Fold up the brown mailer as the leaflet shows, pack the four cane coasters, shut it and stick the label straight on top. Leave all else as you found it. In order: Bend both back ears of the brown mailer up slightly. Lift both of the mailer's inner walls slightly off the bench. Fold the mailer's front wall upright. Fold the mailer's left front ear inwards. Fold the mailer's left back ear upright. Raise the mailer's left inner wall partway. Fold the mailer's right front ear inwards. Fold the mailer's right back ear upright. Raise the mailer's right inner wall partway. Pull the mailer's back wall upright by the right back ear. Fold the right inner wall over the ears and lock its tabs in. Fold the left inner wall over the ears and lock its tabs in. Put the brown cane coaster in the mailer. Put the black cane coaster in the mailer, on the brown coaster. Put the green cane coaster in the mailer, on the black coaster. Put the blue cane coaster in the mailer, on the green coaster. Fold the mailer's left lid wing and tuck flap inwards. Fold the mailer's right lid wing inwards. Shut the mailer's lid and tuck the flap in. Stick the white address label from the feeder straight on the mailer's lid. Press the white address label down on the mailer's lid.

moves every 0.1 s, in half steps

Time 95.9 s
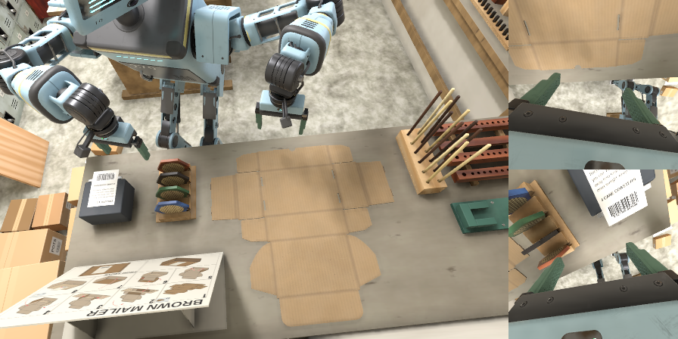C562 R406674357500600500402500518110e339630396 L515671376500600501402500518110e548625445

hold
R500496500 L500496500
R500486500e502498499 L500488500e500492500
R501474502e502490499 L500476500e503482500
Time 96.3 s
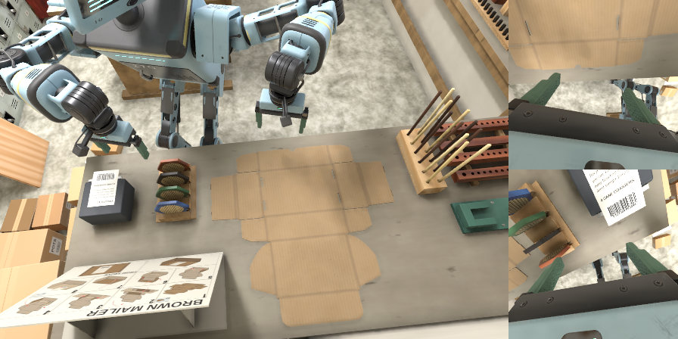C562 R406672357500600500402500518110e339629396 L515669376500600501402500518110e548625445

R501464502e503478500 L500464500e503472500
R500454500498500501500e504470505 L500456500e503466500
R500448500e507464505 L500448500498500501500e501464502
R500450500e505462506 L500450500e501464502
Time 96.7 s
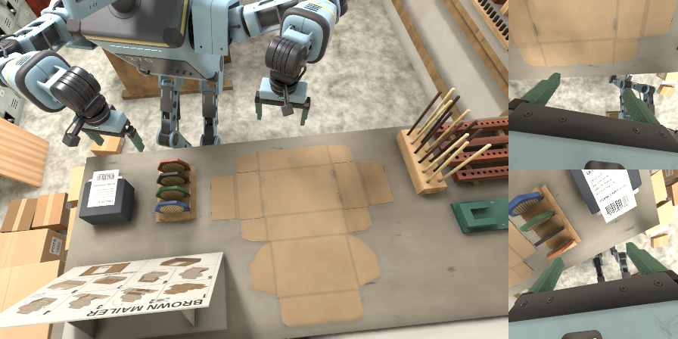C562 R406661357500600499402500518110e340623396 L515659376500600500402500518110e548618445

R500460500e502466506 L501460502e503466500
R499460498e502464506 L500460500e502464499
R500458500e502462506 L500458500e502464499
R500458500499500498500e503462507 L498458501e502464499
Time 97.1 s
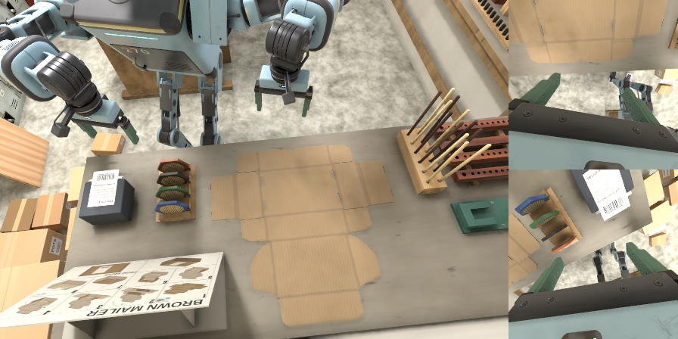C562 R406652357500600499402500518110e341615398 L515650376500600500402500518110e549610445

R500458500e503460507 L500460500e503464500
R500460500e505460509 L500462500499500498500e503464500
R500458500498500501500e508458509 L500458500e504462502
R501458502e509458511 L501456502498500501500e503458503
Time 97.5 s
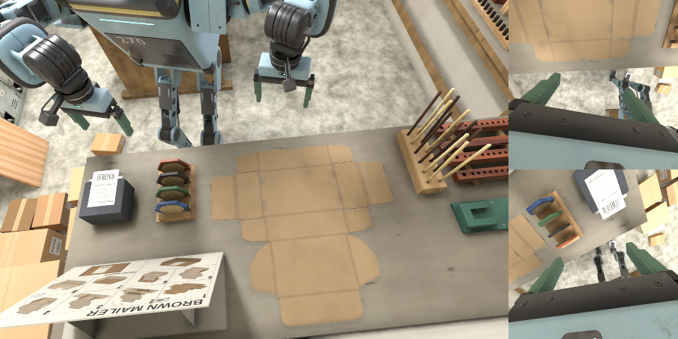C562 R406643357500600498402500518110e342606399 L515641376500600499402500518110e549602445

R501456502e507454512 L501456502e503456503
R501456502e508454514 L500458500e501454502
R500456500e510454515 L500458500e500452503
R500462500e510460515 L500462500e500452503
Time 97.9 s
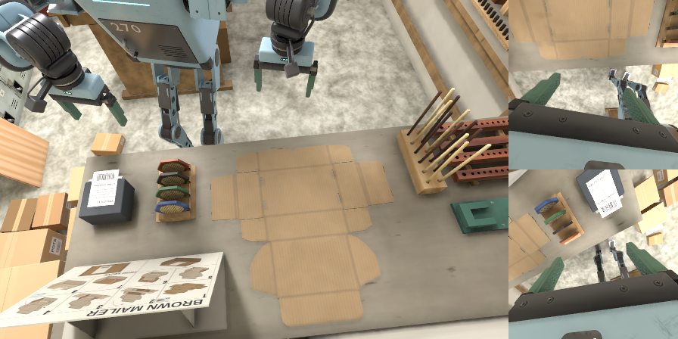C562 R406633357500600498402500518110e344596403 L516632376500600499402500518110e549592445

R500466500e512462518 L500464500e498450504
R500464500e515460521 L500464500e497444505
R499472498502500499500e519464523 L500470500502500499500e494440505
R499486498e522472524 L500480497e491440502
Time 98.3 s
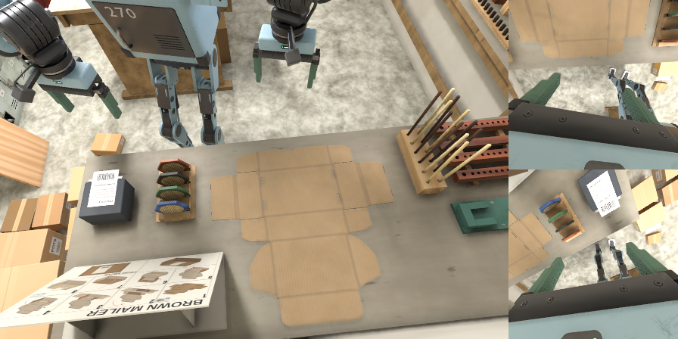C562 R406626357500600498402501518110e348588407 L515624376500600499402500519110e548580446

R499502498503500500500 L500496497503500500500e493462498
R499508498503500500500 L500504497503500500500e496488495
R500510497
hold
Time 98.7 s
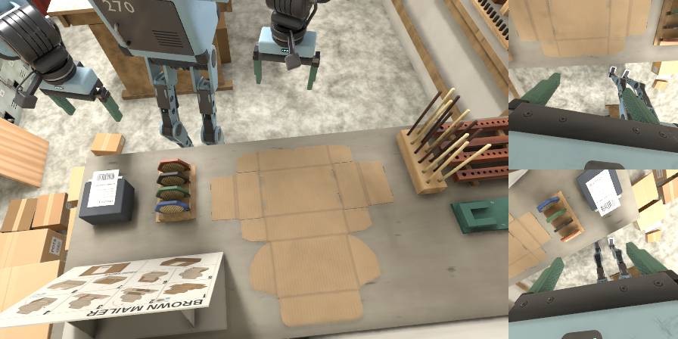C562 R406628357500600500402500518110e350587409 L515625376500600501402500519110e547575445

hold
L500498503
B500501500
B501503501
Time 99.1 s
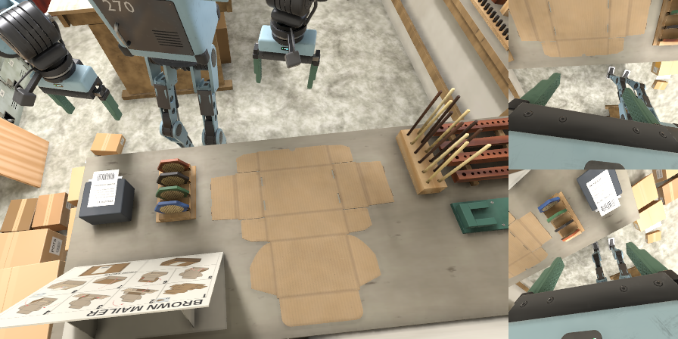C562 R406628357500600500402500518110e350587409 L516625376500600501402500519110e548575446

B502507503
B502511505
B503515507
B504518508
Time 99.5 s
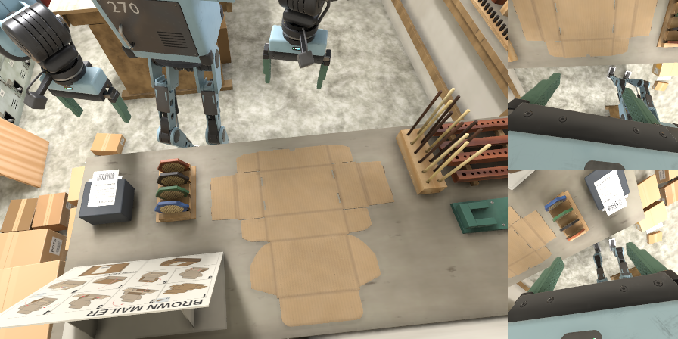C562 R413628355500600500401500516110e355587406 L522625376500600501401500517110e552575446

B505522509
B505525511
B506527512
B506530513
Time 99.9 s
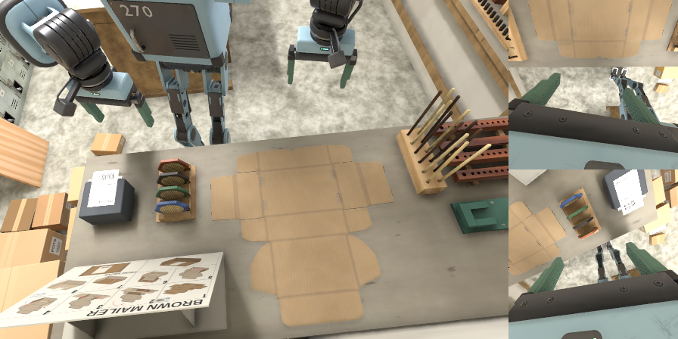C562 R428628351500600500401500513110e367587400 L536625375500600501401500514110e563575446

B507533514
B507534515
B508535516
B508537516
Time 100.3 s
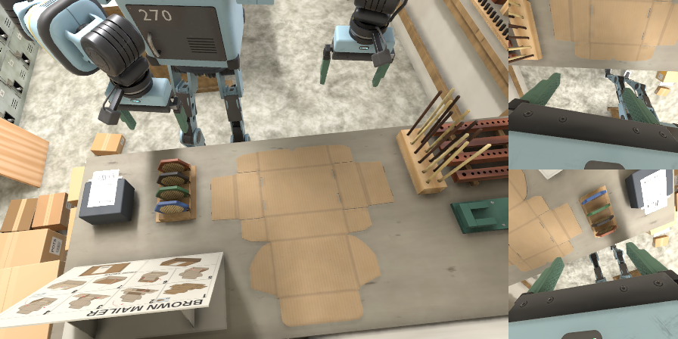C562 R448627346500600500400500508110e385587393 L555625375500600501400500509110e579575447

B508538516
B508539517
B508540517
B508539517
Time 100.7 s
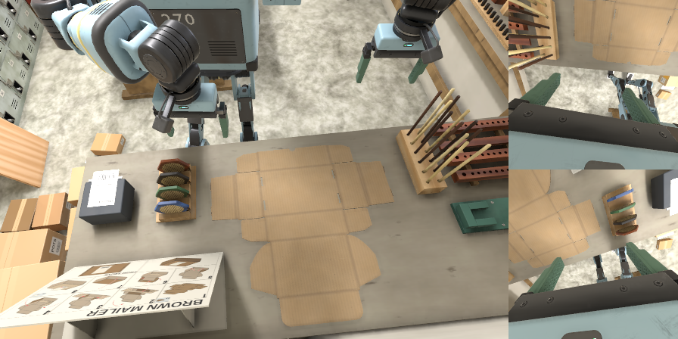C562 R471627341500600500400500503110e406587385 L577625376500600501400500504110e596575450

B508538517
B508537516
B508536515
B507534515
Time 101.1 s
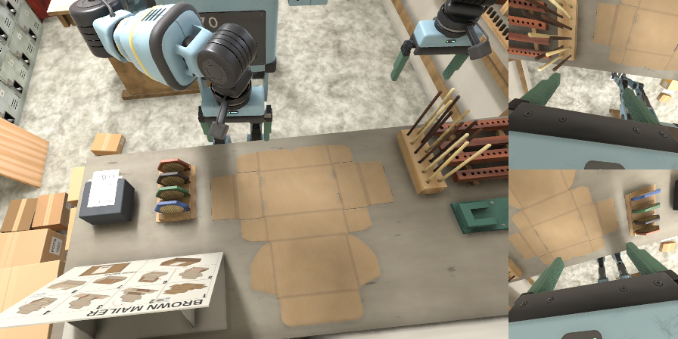C562 R493627338500600500400500499110e426587379 L597625378500600501400500499110e613575452

B507533514
B506531513
B506528512
B505524511
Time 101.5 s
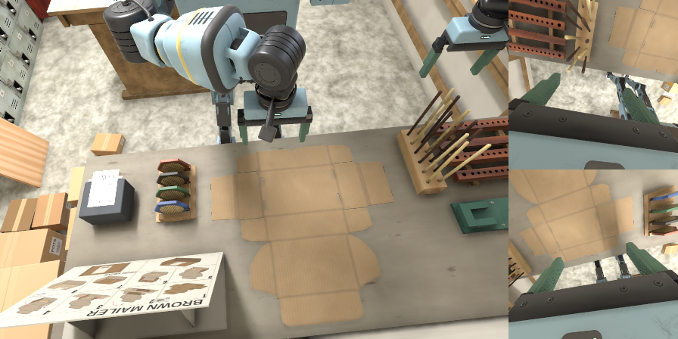C562 R511627337500600500400500495110e443587375 L614625381500600501400500495110e627575456

B505521510
B504518508
B503515506
B503512505
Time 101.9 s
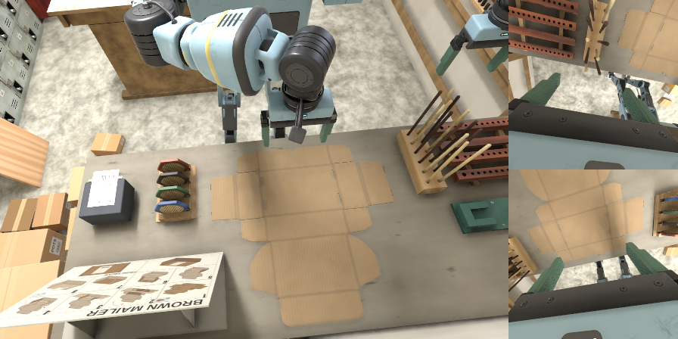C562 R521627336500600500400500492110e453587372 L623625382500600501400500493110e635575458

B502508504
hold
hold
hold
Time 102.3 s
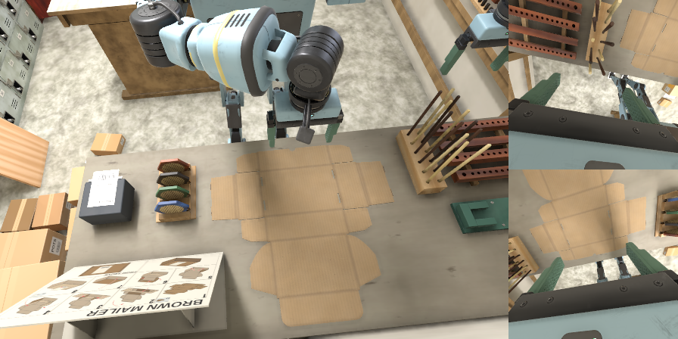C562 R523627336500600500400500492110e456587372 L624625383500600501400500492110e637575458

hold
hold
hold
hold
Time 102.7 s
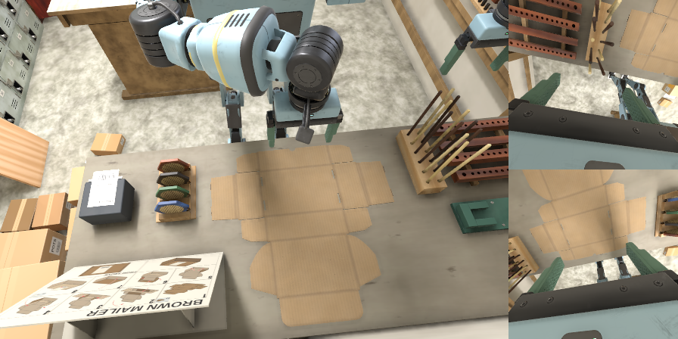C562 R523627336500600500400500492110e456587372 L624625383500600501400500492110e637575458

L498500501
L498500504497498500500
L501502507496496501500
L499506508496494501500
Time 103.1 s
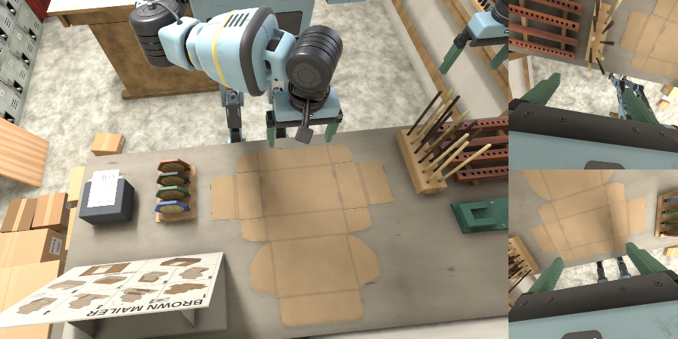C562 R523627336500600500400500492110e456587372 L624625384499600498400499490110e638577460

L496506508496494501500
L493506508493494501500
L491508508493494501500
L488510507491494502500
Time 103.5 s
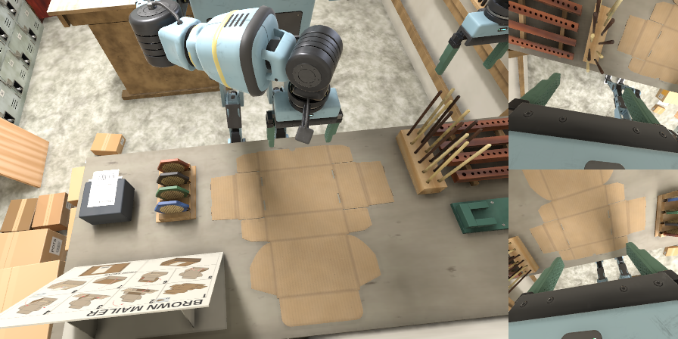C562 R523627336500600500400500492110e456587372 L623627385499600493401498486110e640583463

L483508504491494502500
L477508500488496502500e508538507
L471508495488496502500e511552501
L465506492487498503500e509554492
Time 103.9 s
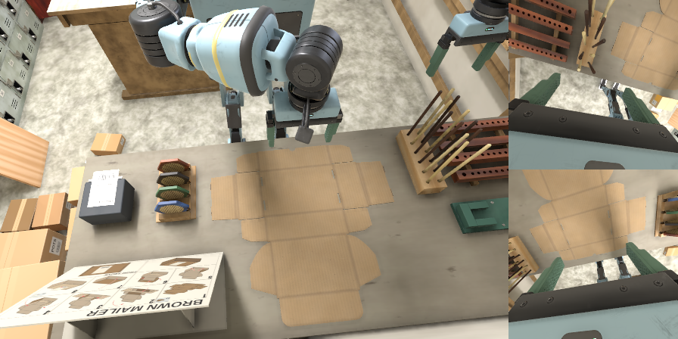C562 R523627336500600500400500492110e456587372 L617628385498599485402496483110e642592465

L463502489486498501500e506542488
L457498485484500500500e504542486
L453496484483502501500e505538478
Re500502500 L451492483483502501500e501536473
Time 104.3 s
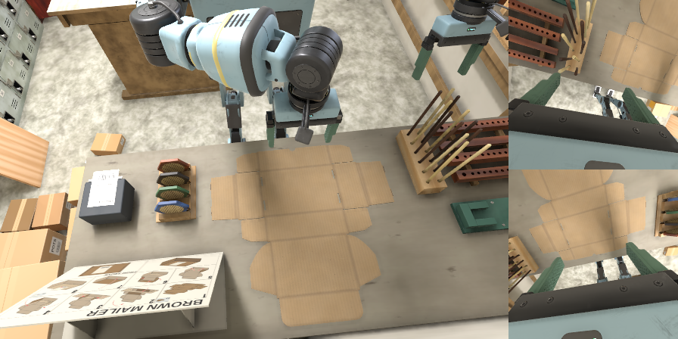C562 R523627336500600499400500492110e456587372 L608627382498596472402493484110e643601461

L453486484484502500500e502530470
L452494485487504500500e500528464
L451476481482504499500e499516470
L455480485483504498500e496514467
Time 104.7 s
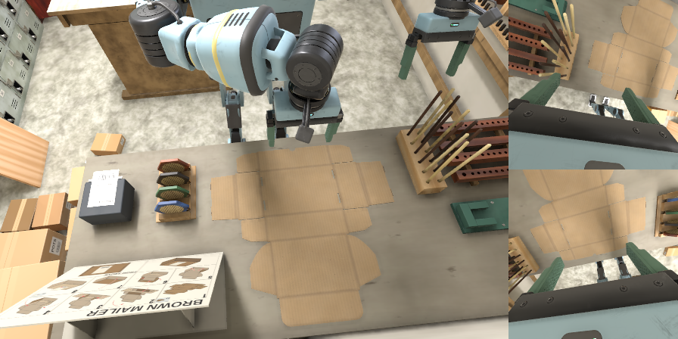C562 R523627336500600499400500492110e456586372 L598625378498592462401492487110e643606455

L460486489486504498500e497512471
L467486491489504499500e497506474
L474484493490504498500e498500481
L478490495493502498500
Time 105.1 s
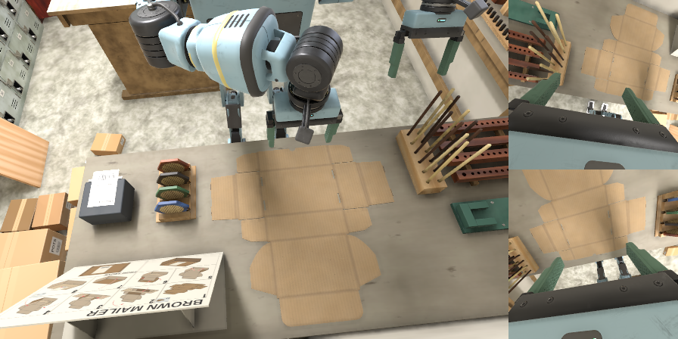C562 R523627336500600500400500492110e456587371 L591622377499589454401493490110e642608449

L485492497494502499500
L493498498
hold
L500500500
hold
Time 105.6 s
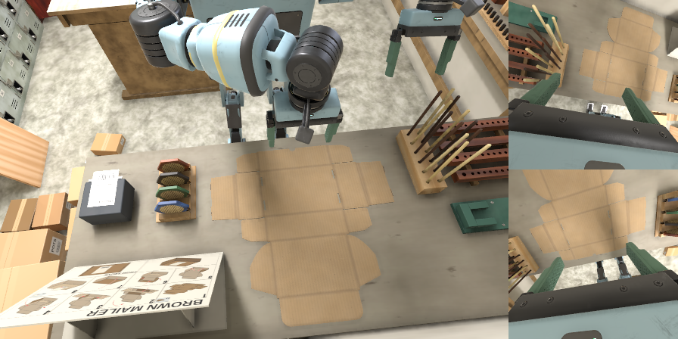C562 R523627336500600500400500492110e456587372 L590621376498588453401493491110e642608447

hold
R473526509496500498480
R447552517489500496500
R432564521488500494500
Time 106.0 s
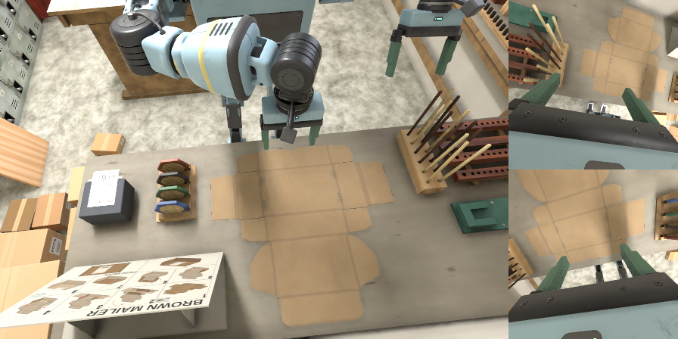C562 R516635338502600495400502492090e446589369 L590621376498588453401493491110e642608447

R425568527487500493500
R417580531485500494500
R412590535484500493500
R414586533484498493500
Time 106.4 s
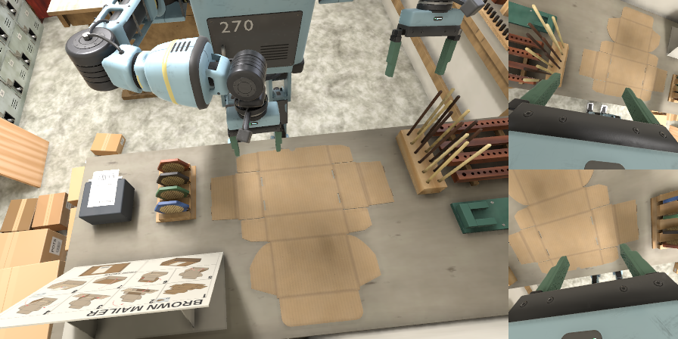C562 R498652345508598483401506491090e421598368 L590621376498588453401493491110e642608447

R442556524489498496500
hold
R501500502
hold
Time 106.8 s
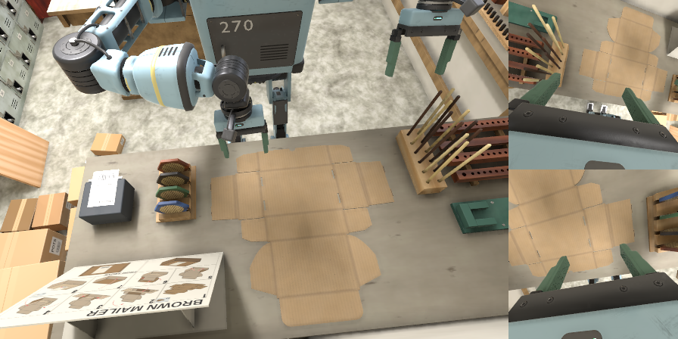C562 R493657347509597480401507490090e411602370 L590621376498588453401493491110e642608447

hold
L497500500
R500500500 L495502497
L492506493500502503500
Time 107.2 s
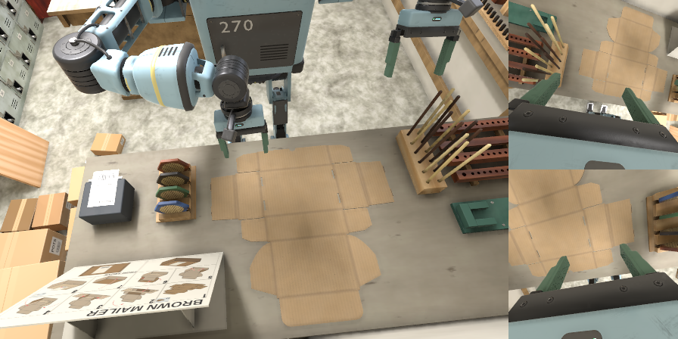C562 R493657347509598480401507490090e411601370 L589621376498588453401493491110e642609447

L488508492502504506500e499496496
L482510491504504505500e498496488
L477512488502504506500e496500483
L472516484503504507500e496504480
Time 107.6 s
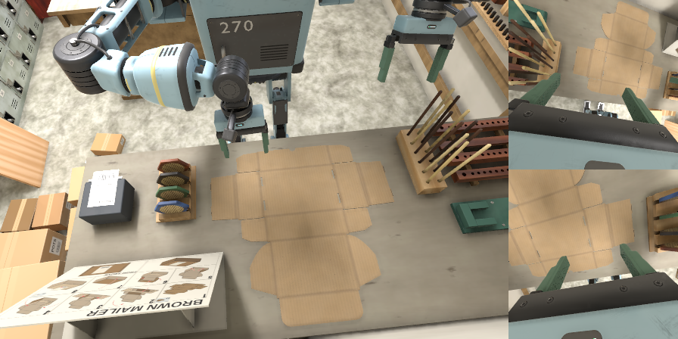C562 R493657347509598480401507490090e411602370 L585624373493589455401489494110e641609444

L468518482505506509500e494500477
L464518480505506509500e494498474
L462522482508506509500e493496472
L459524481508508509500e491496469
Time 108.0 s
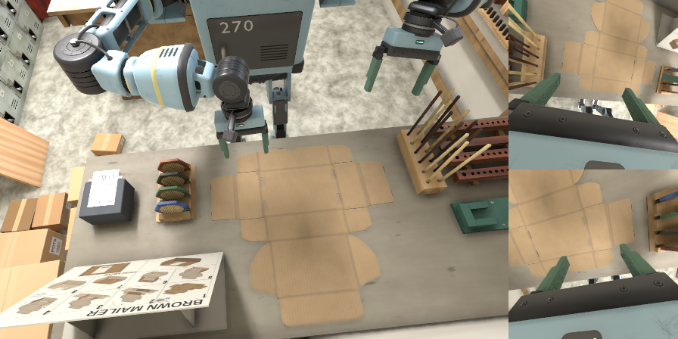C562 R493657347509598480401507491090e411602370 L577629369484590460402482497110e640609438

L457522481506508508500e491492469
L455528482508508507500e490492465
L457528481508506507500e487486464
L457530481508506504500e487482464
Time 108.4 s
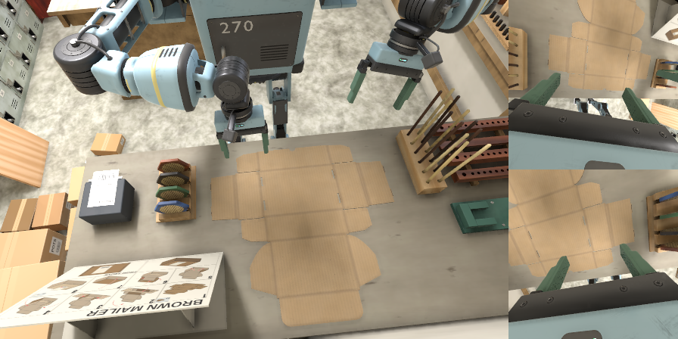C562 R493657347509598480401507491090e411602369 L568634365478591466403477501110e638607431

L458528483507506502500e485476466
L462532485508504501500e485478466
L467532485508502501500e486476470
L473532486509502498500e485470471
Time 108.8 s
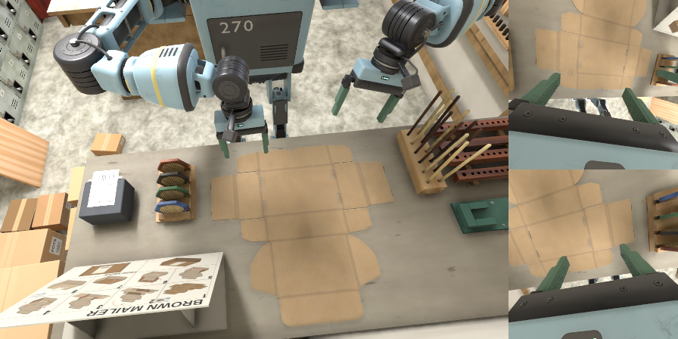C562 R493657347509598480401507491090e411602370 L560641362476593472403476503110e634601423

L480532488507502497500e481466474
L487532487506500495500e481464477
L493532488505498493500e484464480
L500530487505496493500e482464481
